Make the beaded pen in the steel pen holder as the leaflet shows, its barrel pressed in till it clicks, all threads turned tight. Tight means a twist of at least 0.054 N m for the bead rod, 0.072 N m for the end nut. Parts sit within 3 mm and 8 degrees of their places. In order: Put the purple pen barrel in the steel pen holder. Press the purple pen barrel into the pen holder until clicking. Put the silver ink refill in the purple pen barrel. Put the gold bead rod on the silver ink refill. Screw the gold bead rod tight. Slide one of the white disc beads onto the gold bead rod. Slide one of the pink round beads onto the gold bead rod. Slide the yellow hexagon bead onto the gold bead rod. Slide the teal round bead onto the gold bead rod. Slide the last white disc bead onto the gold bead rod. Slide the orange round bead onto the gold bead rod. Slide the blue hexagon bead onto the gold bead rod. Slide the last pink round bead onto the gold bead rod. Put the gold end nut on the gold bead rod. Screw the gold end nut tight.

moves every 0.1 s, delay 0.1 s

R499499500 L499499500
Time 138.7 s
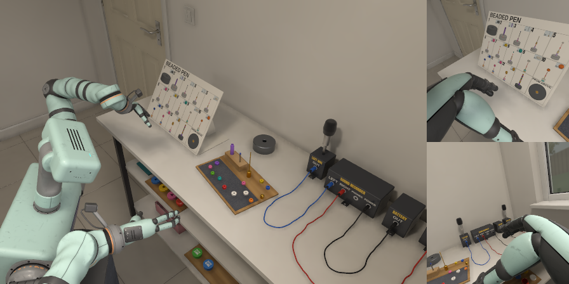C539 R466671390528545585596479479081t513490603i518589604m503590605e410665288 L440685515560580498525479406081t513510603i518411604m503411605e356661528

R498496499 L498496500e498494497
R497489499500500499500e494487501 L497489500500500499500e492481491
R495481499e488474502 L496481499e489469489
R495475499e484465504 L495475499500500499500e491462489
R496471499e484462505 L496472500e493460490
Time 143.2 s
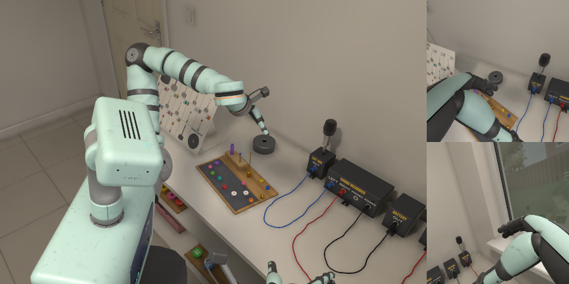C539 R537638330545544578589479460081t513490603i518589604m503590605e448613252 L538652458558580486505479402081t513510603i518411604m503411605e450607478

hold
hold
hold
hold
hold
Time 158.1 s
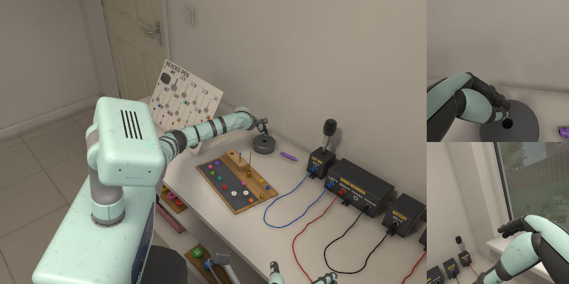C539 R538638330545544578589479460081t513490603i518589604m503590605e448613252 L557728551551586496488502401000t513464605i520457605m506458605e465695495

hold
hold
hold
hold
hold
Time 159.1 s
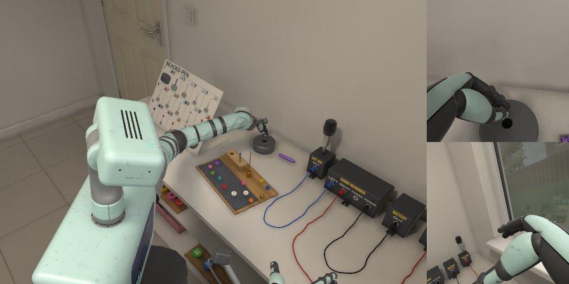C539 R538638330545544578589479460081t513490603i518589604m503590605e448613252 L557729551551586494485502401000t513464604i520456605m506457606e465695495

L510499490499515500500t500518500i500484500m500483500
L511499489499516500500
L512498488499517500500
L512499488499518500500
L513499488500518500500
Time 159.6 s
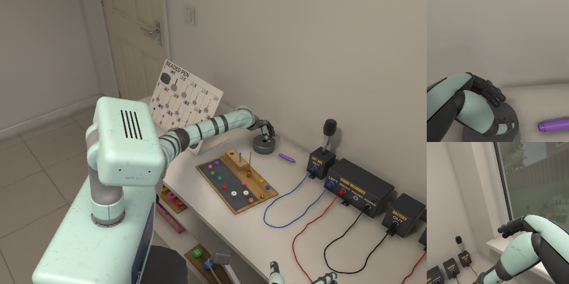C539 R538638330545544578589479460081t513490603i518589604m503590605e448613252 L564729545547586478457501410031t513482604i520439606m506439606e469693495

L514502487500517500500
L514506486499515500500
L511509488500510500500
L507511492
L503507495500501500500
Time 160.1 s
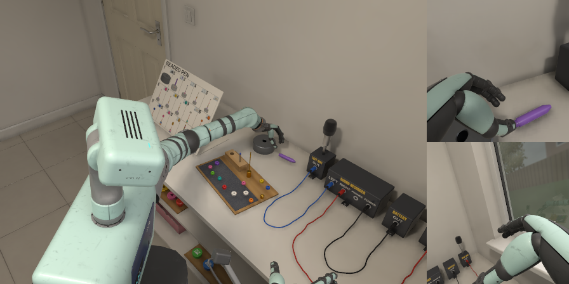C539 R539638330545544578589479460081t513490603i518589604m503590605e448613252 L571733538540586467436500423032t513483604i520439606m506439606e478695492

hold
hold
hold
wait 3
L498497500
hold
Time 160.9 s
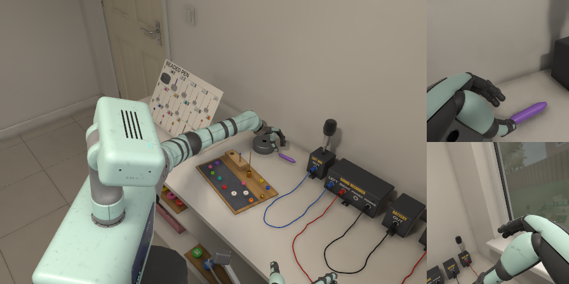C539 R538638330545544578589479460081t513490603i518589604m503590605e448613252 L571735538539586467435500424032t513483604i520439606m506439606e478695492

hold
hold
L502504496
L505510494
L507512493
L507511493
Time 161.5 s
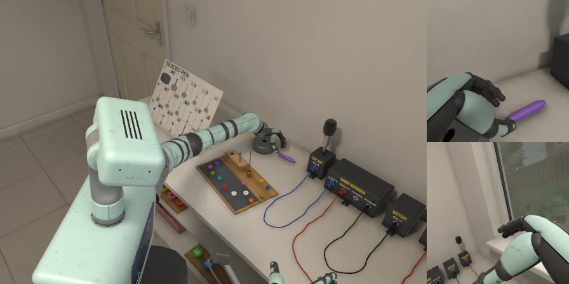C539 R538638330545544578589479460081t513490603i518589604m503590605e448613252 L573738536539586467435500424032t513483604i520439606m506439606e481697490

L504509495
L503506495
L502505496
L502504497
L501502498
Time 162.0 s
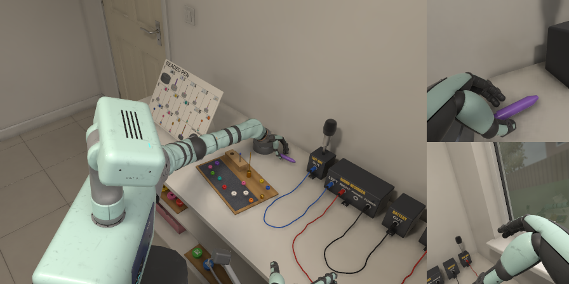C539 R538638330545544578589479460081t513490603i518589604m503590605e448613252 L575743534539586467435500424032t513483604i520439606m506439606e484698488

Lm500499500
hold
Lt500497500i500504500m500503500
Lt500495500i500506500m500504500
Li500506499m500504500
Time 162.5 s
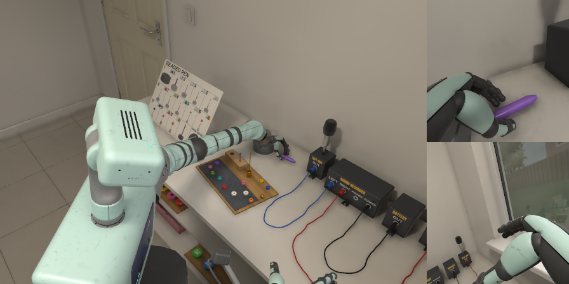C539 R538638330545544578589479460081t513490603i518589604m503590605e448613252 L576744534540586467435500424027t513481604i520442606m506441605e484698488

Lt500496500i500506499m500505500
Lt500496500i500505500
Lt500496500m499504500
Lt499496500i500504500m499504500
Lt499496500i500505500m500504500
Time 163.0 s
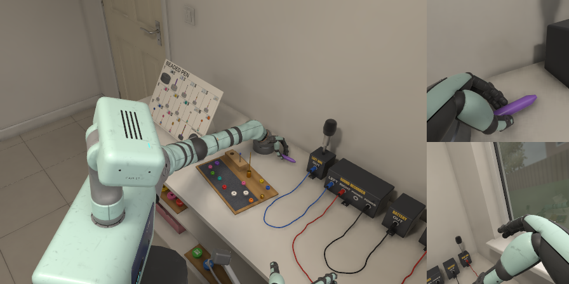C539 R538638330545544578589479460081t513490603i518589604m503590605e448613252 L576744534540586467435500424015t513475604i520449605m505446605e484698488

Lt500496500i500505500m500504500
Lt500501500i500500499m500504501
Lt500499499i499501499m499500500
Lt500494498i499504499m500501499
Lt501490497i499506499m500502498
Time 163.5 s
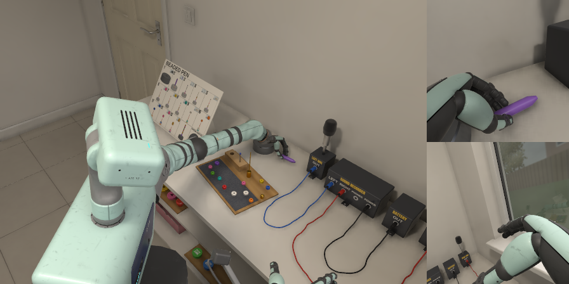C539 R538638330545544578589479460081t513490603i518589604m503590605e448613252 L576744534540586467435500424012t513474604i520451605m505448605e484698488

hold
Lt500493498
Lt500493499
L499499499
hold
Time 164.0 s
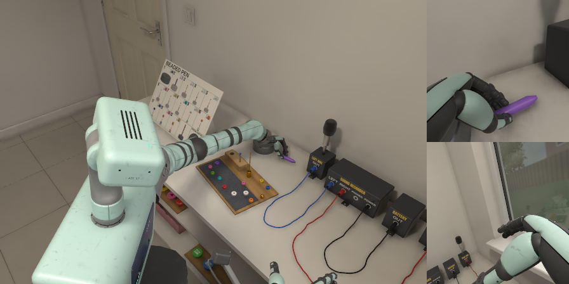C539 R538638330545544578589479460081t513490603i518589604m503590605e448613252 L576743534540586467435500424010t513473605i520452606m506449604e484698488

L499495499
L499490499
L499483499
L499476499t501491497m499504499
L498470499501500501500t501490497i499505498
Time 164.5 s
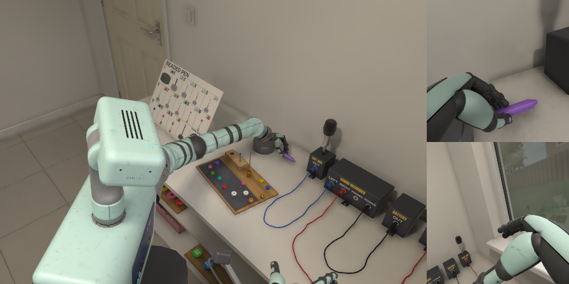C539 R538638330545544578589479460081t513490603i518589604m503590605e448613252 L576738534539586467435500424009t512473605i520453606m506449604e482696490

L497467500502501502500t501489497i499506498m500505499
L495471503508502507500
L493477505515502514500
L491483506519503518500
L490488507520503519500
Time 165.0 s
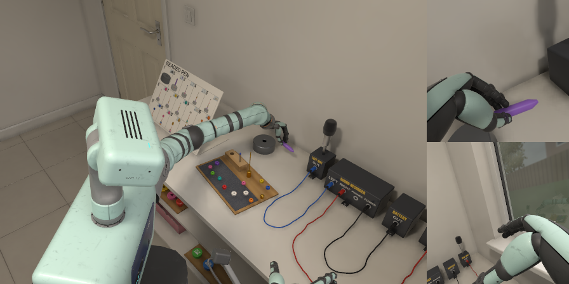C539 R538638330545544578589479460081t513490603i518589604m503590605e448613252 L573725536521596484433503426007t513471604i520455605m506449605e481687494

L490491508521503520500t501489496m499507497
L490492507521503520500
L489492507521503520500
L489493507521503520500
L490493508521503520500
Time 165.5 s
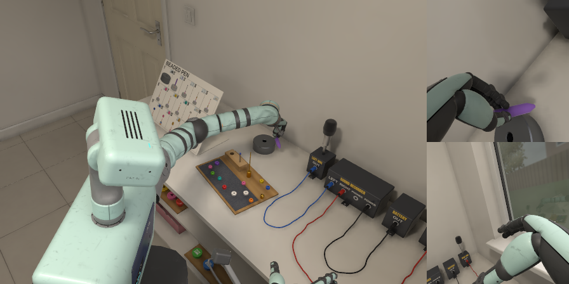C539 R538638330545544578589479460081t513490603i518589604m503590605e448613252 L566722542484596524427505432006t513470604i520456605m505449605e485682495

L490494507521503520500
L490494507521503520500
L489495507520503520500
L489495507519503519500
L490495506518503517500t499490497m500508496
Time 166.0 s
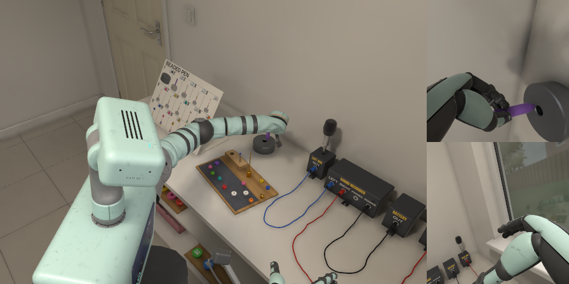C539 R538638330545544578589479460081t513490603i518589604m503590605e448613252 L560719548455568558422502437006t513470604i520456605m505449605e489682493

L492496505514502513500
L495498503509501508500
L497498501505501504500i500502500m499507497
hold
hold
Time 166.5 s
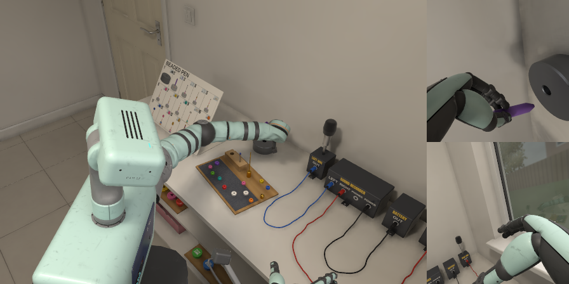C539 R538638330545544578589479460081t513490603i518589604m503590605e448613252 L558718550448551569420500440006t513471604i520456605m505449605e490683492

hold
L499498499495500497500
L499498500490500494500
L498498501487500493500
L498498501486500492500
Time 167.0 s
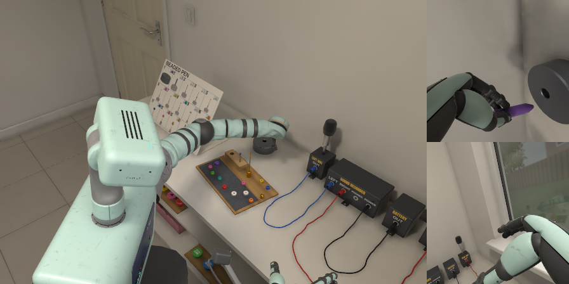C539 R538638330545544578589479460081t513490603i518589604m503590605e448613252 L558718551452563561420498440006t513471604i520456605m505449605e488681493

L499498501486500492500
L499498501486500492500
L499498501488500492500
L499498501490500494500
L499498500494500497500
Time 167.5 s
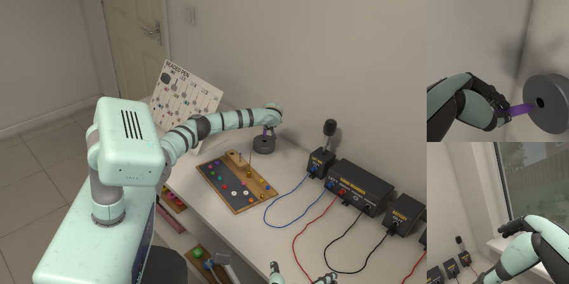C539 R538638330545544578589479460081t513490603i518589604m503590605e448613252 L558719551462581544420495441005t513471604i520456605m505449605e486679495

hold
hold
hold
L499502497502500499500
L499506495504500499500
L499508496503500500500
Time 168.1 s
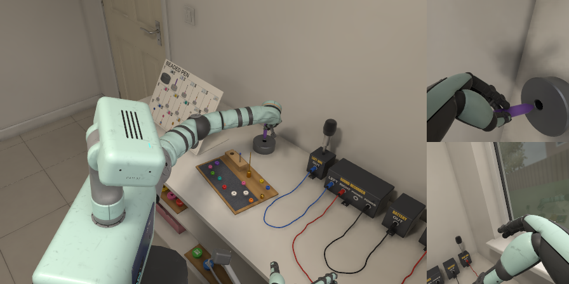C539 R538638330545544578589479460081t513490603i518589604m503590605e448613252 L559720550463582544420496441005t513471604i520456605m505449605e485680495

L499508498
L499508499
L499510499
L498511499
L498509500
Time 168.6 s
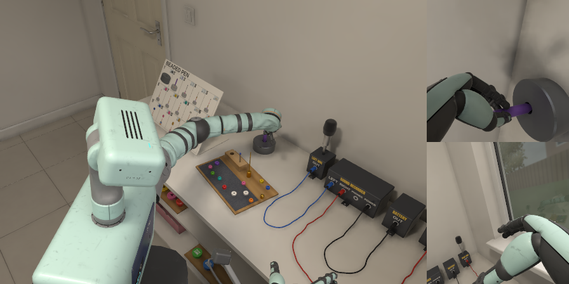C539 R538638330545544578589479460081t513490603i518589604m503590605e448613252 L559727550463581545420497441005t513471604i520456605m505449605e485682494

L499505499
L499500499
hold
hold
Lt499492498i499500500m500506498
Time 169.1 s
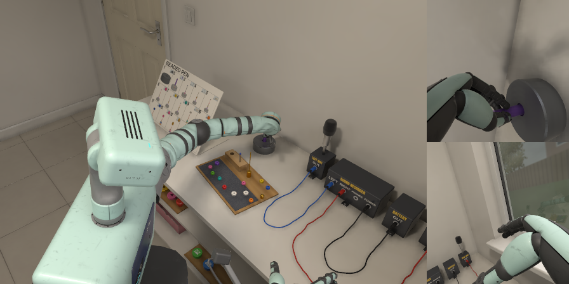C539 R538638330545544578589479460081t513490603i518589604m503590605e448613252 L558729550463581545420497441005t513471604i520456605m505449605e486683494

Lt500497499i499500500m500502499
Lt500501500i500499500m500499500
Lt500501500m500499500
Lt500501500i501498500m500498500
Lt500502500i500497500m500498500
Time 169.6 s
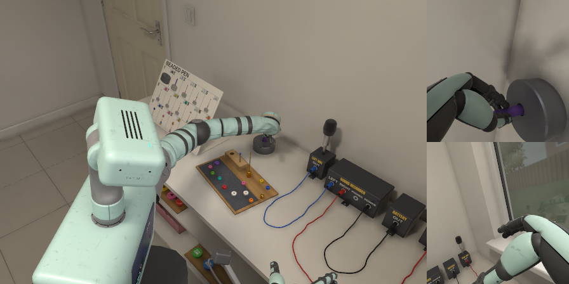C539 R538638330545544578589479460081t513490603i518589604m503590605e448613252 L558729550463581545420497441009t513473605i520455605m505447605e486683494

Lt500506500i500492500m500495500
Lt500511500i500485500m500489500
Li500485500m500490500
Lm500495500
hold
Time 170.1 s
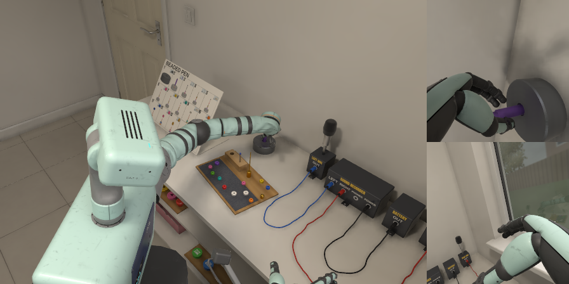C539 R538638330545544578589479460081t513490603i518589604m503590605e448613252 L558729550463581545420497441032t512483605i520439605m505437605e486683494

hold
L499496499
L501489497
L502481495500500499500
L501479496498500494500e492488506
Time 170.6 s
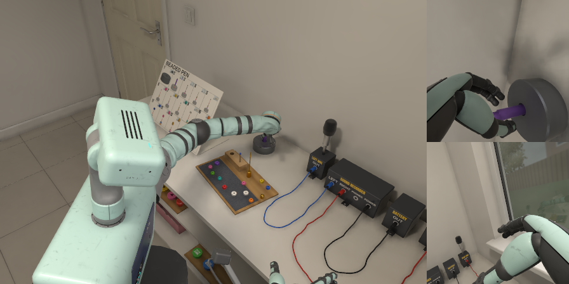C539 R538638330545544578589479460081t513490603i518589604m503590605e448613252 L559726549463581545420497441035t512484605i520437605m505437605e486682494

L498481498495501489500
L496486500493501486500
L495490502492501485500
L495493502493501484500
L496495502493501484500
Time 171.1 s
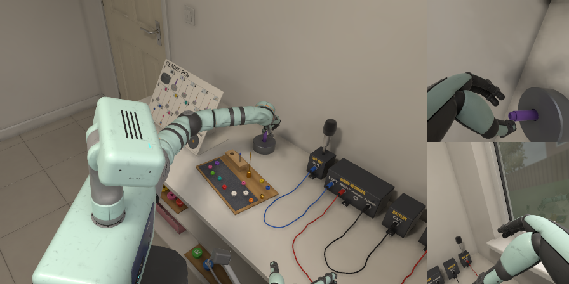C539 R538638330545544578589479460081t513490603i518589604m503590605e448613252 L559720549484592537419509442035t512484605i520437605m505437605e475676499

L496495502492501485500
L495495502492501485500
L494496502493501484500
L494496502493501484500
L495496503493501485500
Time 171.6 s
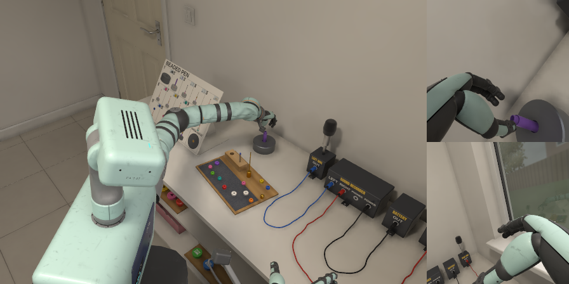C539 R538638330545544578589479460081t513490603i518589604m503590605e448613252 L558718550512597523423524441035t512484605i520437605m505437605e464677501

L495497502494501487500
L496497501496501490500
L497498501497501493500
hold
L499498499
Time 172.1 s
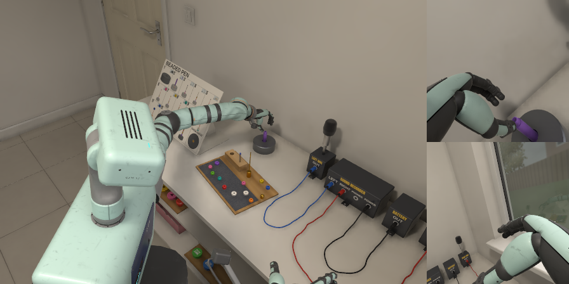C539 R538638330545544578589479460081t513490603i518589604m503590605e448613252 L557718551531594514427533439035t512484605i520437605m505437605e459679501

hold
hold
hold
Lt513495500i501491500m500496501
Lt534479494i501473497m500483502
Lt543461481i502455486m500455495
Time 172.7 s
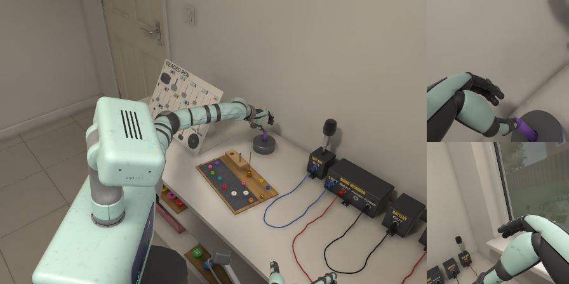C539 R538638330545544578589479460081t513490603i518589604m503590605e448613252 L557718551531594514427533440038t528478605i521426605m505430607e459679501

Lt530448468i501458481m499450488
Lt501446462i500475485m498461483
Lt487463474i500489491m498482488
Lt490485489m499491492
Lt498501501i497505504m500501501
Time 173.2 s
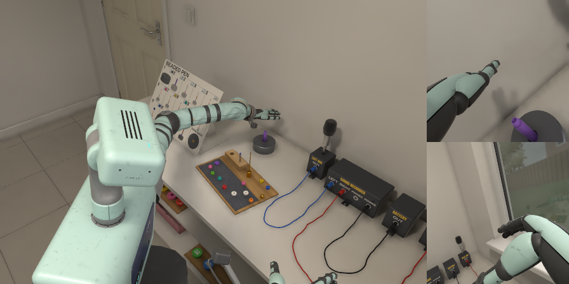C539 R538638330545544578589479460081t513490603i518589604m503590605e448613252 L557718551531594514427533440022t550414563i522383586m504377591e459679501

Lt498512508i492531519m499530514
Lt491523511i493558521m500572504
Lt481532507i496561512m501577474
Lt472537496i500546500m502551460
Lt479525494i501523497
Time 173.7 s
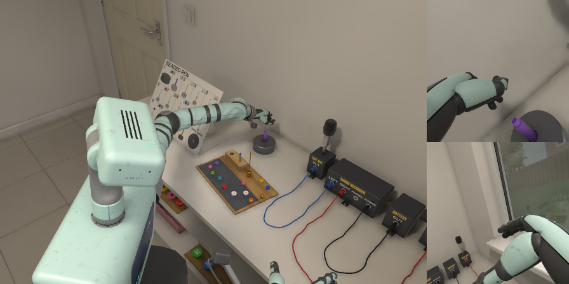C539 R538638330545544578589479460081t513490603i518589604m503590605e448613252 L557718551531594514427533440000t532447573i514450607m504460576e459679501

Lt488515496i501510498m501503490
Lt495506498i500504499m501501495
L499499499i500502499m500500496
L498503499i500502499m500500497
L497507500t499501500
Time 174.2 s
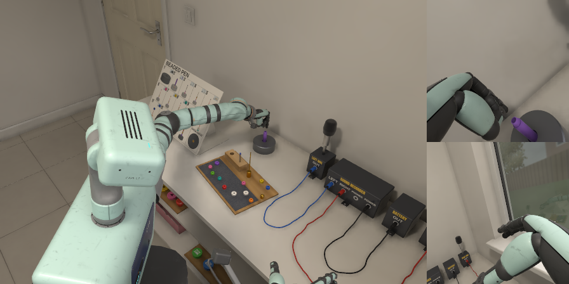C539 R538638330545544578589479460081t513490603i518589604m503590605e448613252 L557719551531594514427533440000t519462568i515460604m505463563e459680501

L497509500i499499500
L498508499t499500500i500499500
L499504499i500499500
hold
Li500499500
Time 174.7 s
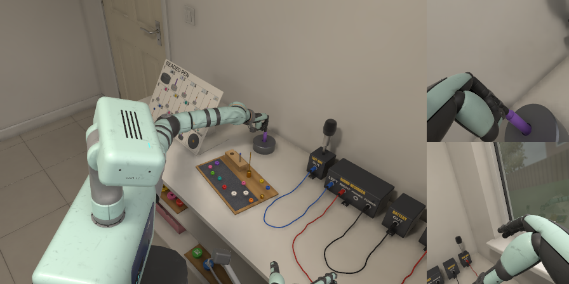C539 R538638330545544578589479460081t513490603i518589604m503590605e448613252 L556723551531594514427533440000t518463568i515462604m505463562e459682501

hold
Li500499500
L499500499
L499503499i500499500
L499506500
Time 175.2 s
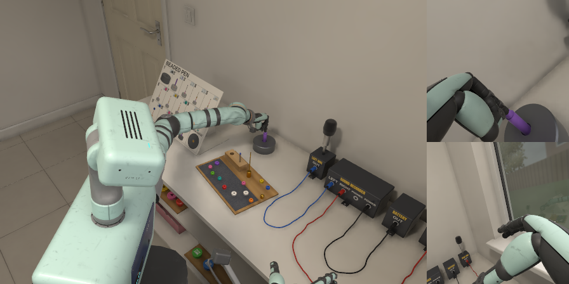C539 R538638330545544578589479460081t513490603i518589604m503590605e448613252 L557723551531594514427533440000t518463568i515462604m505463562e459683501

L498508500
L498511500i499499500
L499513501i499499500
L499515501
L499517502i499499500
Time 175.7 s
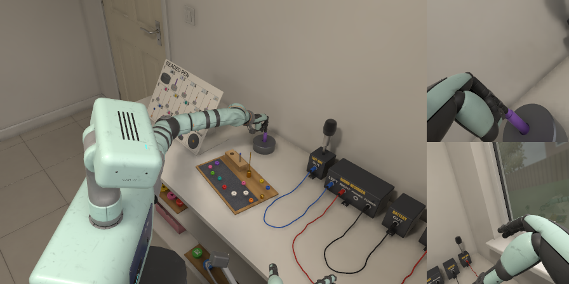C539 R538638329545544578589479460081t513490603i518589604m503590605e448613252 L556723550532593515428534440000t518463568i514460604m505463562e459684500

Li499499500
L500518503
L500519503
L500520503
Li500499500
hold
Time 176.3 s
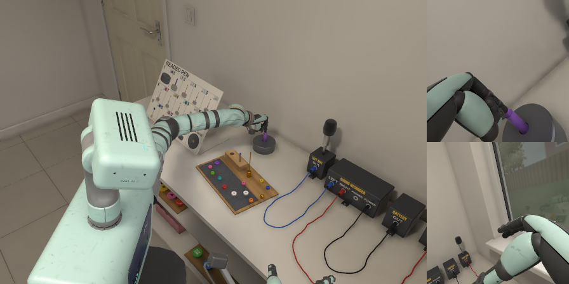C539 R537638329545544578589479460081t513490603i518589604m503590605e449613252 L556723550533593515428535440000t518463568i514459605m505463562e459685500

hold
L502505504499500502500
L501504503
L501494502
L499484500i500499500
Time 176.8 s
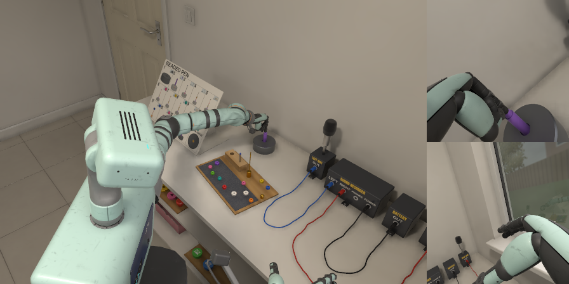C539 R539638330545544578589479460081t513490603i518589604m503590605e448613252 L556723551532594514428534440000t518463568i515461604m505463562e459683501

L499478499
L498481498
L498489498i500499500
L499496499i500499500
Li499500500
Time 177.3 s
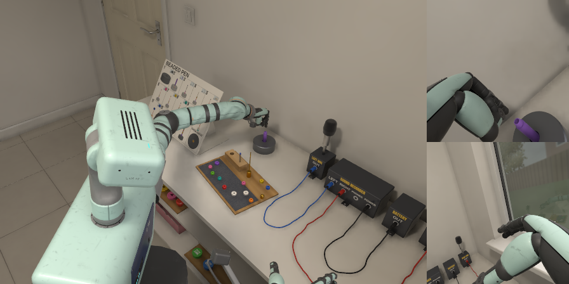C539 R538638330545544578589479460081t513490603i518589604m503590605e448613252 L556716551532594514427533440000t518463568i515462604m505463562e458679502

Li499500500
Li499496501
Lt500500506i499489503
Lt498506524i497474504
Lt496527535i497462502
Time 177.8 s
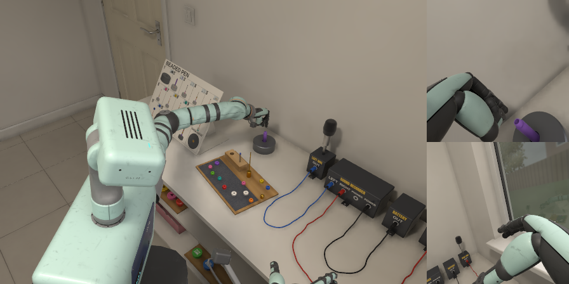C539 R538638330545544578589479460081t513490603i518589604m503590605e448613252 L557717551532594514427533440000t517463576i514453607m505463562e458679502

Lt496542528i499463499
Lt497540512i501471496
Lt499523501i501483496
Lt499510499
Lt500504499
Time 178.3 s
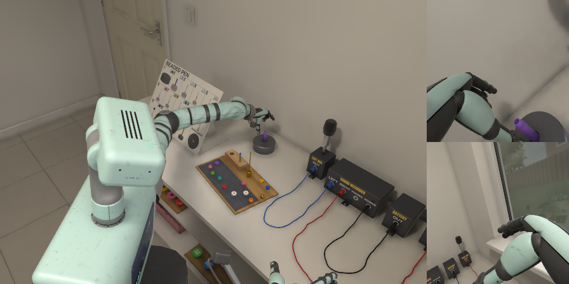C539 R538638330545544578589479460081t513490603i518589604m503590605e448613252 L557717551532594514427533440058t513508604i513412604m505463562e458679502

hold
L498498498499499500500t500497501i500503501
L493497495498497499500t500491501i500508501
L487497490496495498500t500487501i500511501
L480497484493492496500t500488500i500512500
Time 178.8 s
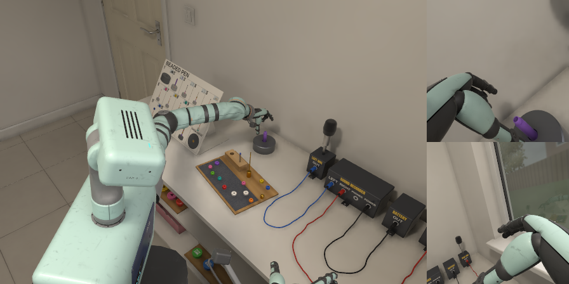C539 R538638330545544578589479460081t513490603i518589604m503590605e448613252 L554716549532594512431532436047t513501605i513419605m505463562e455680502

L475496480490489495500t500490499i500513500
L472496478489487494500t500489500i500513500
L471496476489487494500t500487500i500513500
L472497476489487494500t500488500i500511500
L472497476489487494500t500491500i500505500
